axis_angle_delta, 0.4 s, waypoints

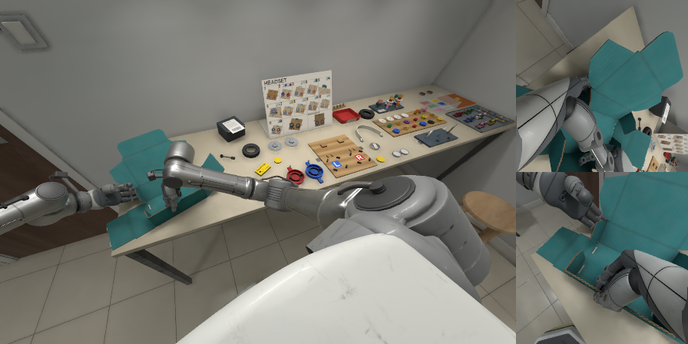R 560 44 47, -48 30 -83, 88 23 -42, 2, tips 17 39 133, 25 57 135, 7 58 134, -11 47 60. L 688 109 99, -9 -99 -11, -55 -4 83, 104, tips 6 37 116, 25 -139 115, 6 -139 116, -11 -139 112. Base. Camera 119 -42 628, 54 -37 -76, -56 -83 0

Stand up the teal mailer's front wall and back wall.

right position: -0.3 -0.1 -0.6; rotation: -0.33 0.73 0.60 0.6; gripper: 0.0; thumb: -0.1 1.4 -0.4; index: -0.2 -0.7 -0.2; middle: 0.0 -0.3 -0.2; ring: 0.0 -0.1 0.0
left position: -3.1 -0.4 -0.8; rotation: 0.13 -0.99 -0.08 16.4; thumb: 0.0 0.0 0.0; index: 0.0 0.0 0.0; middle: 0.0 0.0 0.0; ring: 0.0 0.0 0.0
base: 0.0 0.0 0.0
